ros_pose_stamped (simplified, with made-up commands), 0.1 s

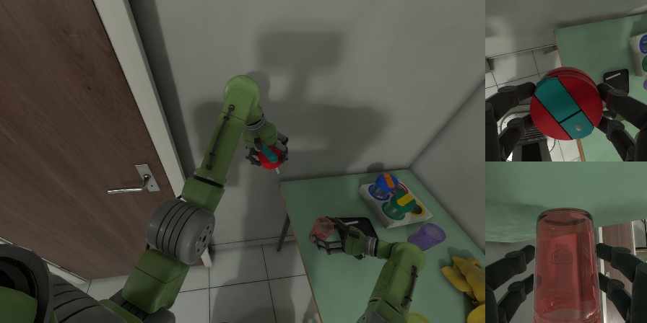R 495 -229 58, 38 82 -42, -91 42 0, 60, tips 18 -38 147, 18 37 147, -18 37 147, -18 -38 147. L 582 -9 342, 19 -32 -93, 0 -94 33, 62, tips 19 38 146, 18 -39 146, -18 -36 146, -18 37 146. Base. Camera 113 10 811, 68 10 -73, 14 -99 0
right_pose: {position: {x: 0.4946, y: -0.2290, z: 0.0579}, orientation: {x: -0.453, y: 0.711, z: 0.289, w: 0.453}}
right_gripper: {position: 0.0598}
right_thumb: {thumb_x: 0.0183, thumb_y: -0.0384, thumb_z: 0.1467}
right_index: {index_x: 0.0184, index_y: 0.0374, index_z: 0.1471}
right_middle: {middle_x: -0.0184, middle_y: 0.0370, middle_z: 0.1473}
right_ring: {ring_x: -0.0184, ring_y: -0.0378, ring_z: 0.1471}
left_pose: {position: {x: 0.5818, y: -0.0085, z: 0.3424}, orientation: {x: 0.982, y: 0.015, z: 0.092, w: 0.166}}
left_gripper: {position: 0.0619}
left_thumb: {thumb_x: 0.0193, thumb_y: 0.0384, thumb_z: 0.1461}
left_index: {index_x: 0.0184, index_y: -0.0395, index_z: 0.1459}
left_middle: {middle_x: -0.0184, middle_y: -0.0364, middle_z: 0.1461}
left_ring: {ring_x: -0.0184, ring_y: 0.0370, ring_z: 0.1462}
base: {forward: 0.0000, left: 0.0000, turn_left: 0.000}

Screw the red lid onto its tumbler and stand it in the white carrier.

right_pose: {position: {x: 0.4946, y: -0.2291, z: 0.0578}, orientation: {x: -0.453, y: 0.711, z: 0.289, w: 0.453}}
right_gripper: {position: 0.0427}
right_thumb: {thumb_x: 0.0183, thumb_y: -0.0169, thumb_z: 0.1417}
right_index: {index_x: 0.0184, index_y: 0.0097, index_z: 0.1386}
right_middle: {middle_x: -0.0184, middle_y: 0.0099, middle_z: 0.1387}
right_ring: {ring_x: -0.0184, ring_y: -0.0074, ring_z: 0.1381}
left_pose: {position: {x: 0.5819, y: -0.0084, z: 0.3424}, orientation: {x: 0.982, y: 0.015, z: 0.092, w: 0.166}}
left_gripper: {position: 0.0472}
left_thumb: {thumb_x: 0.0183, thumb_y: 0.0004, thumb_z: 0.1334}
left_index: {index_x: 0.0224, index_y: 0.0145, index_z: 0.1219}
left_middle: {middle_x: -0.0144, middle_y: 0.0136, middle_z: 0.1241}
left_ring: {ring_x: -0.0144, ring_y: -0.0140, ring_z: 0.1232}
base: {forward: 0.0000, left: 0.0000, turn_left: 0.001}
